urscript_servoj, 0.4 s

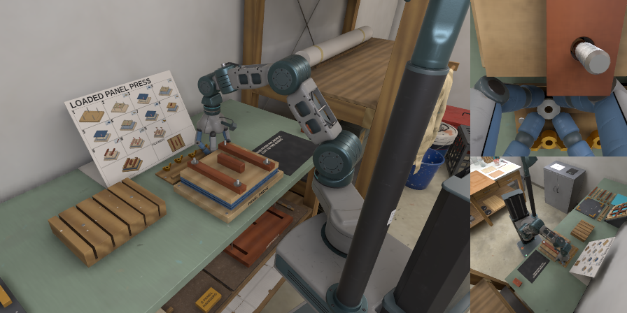R joints 26 -48 34 81 0 65 -40, 628 94 25, 0 0 -100, 48 88 0, 20, tips 0 -20 156, 20 0 156, 0 19 156, -19 0 156. Torso joints 546. Base. Camera -270 623 666, 69 -49 -54, -56 -82 2
servoj([0.4588, -0.8362, 0.5951, 1.4110, -0.0041, 1.1361, -0.6942])
rq_move(223)
set_thumb([0.000, -0.020, 0.156])
set_index([0.020, 0.000, 0.156])
set_middle([0.000, 0.019, 0.156])
set_ring([-0.019, 0.000, 0.156])
set_torso([0.546])
set_base([0.000, 0.000, 0.0000])

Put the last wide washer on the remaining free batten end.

servoj([0.4522, -0.8297, 0.5776, 1.4008, -0.0032, 1.1642, -0.6943])
rq_move(250)
set_thumb([0.000, -0.011, 0.152])
set_index([0.007, 0.000, 0.149])
set_middle([0.000, 0.006, 0.149])
set_ring([-0.005, 0.000, 0.149])
